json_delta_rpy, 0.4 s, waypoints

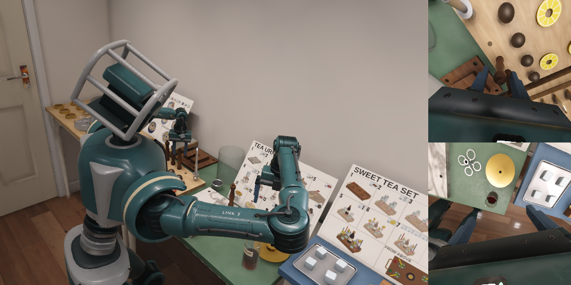R 439 -233 285, 0 1 -100, 67 -74 0, 110. L 438 461 117, 0 0 -100, -84 54 0, 45. Base. Camera -192 -808 907, 49 74 -45, 85 -52 7

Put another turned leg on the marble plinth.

{"right": {"position": {"x": 0.2, "y": 0.1, "z": 0.1}}, "left": {"position": {"x": 0.0, "y": 0.0, "z": 0.6}, "grip": 0.00}}
